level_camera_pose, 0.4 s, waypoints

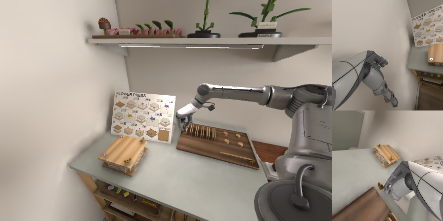R 97 423 518, 1 100 -4, -99 0 -11, 0, tips 18 44 132, 18 57 133, 7 49 67, -11 46 60. L -472 179 175, 0 100 0, 45 0 -89, 104, tips 9 10 133, 25 -112 135, 6 -113 135, -11 -113 131. Base. Head -27 30. Camera 559, 0 51 86, 100 0 0
R524606380501600496401500489000t500500500i500500500m500500500r500500500 L382545294500600500545500411104t500500500i500500500m500500500r500500500 B500500500 E500500

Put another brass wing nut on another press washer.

R487603370499600497401498484000t503532483i507468479m500499501
